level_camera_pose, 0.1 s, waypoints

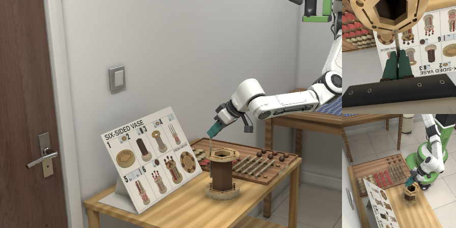R 132 545 1604, -55 74 38, -57 0 -82, 8. Base. Camera 774, -1 28 96, 100 3 0
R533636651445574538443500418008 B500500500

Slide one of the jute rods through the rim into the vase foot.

R533643651446575538442499418006
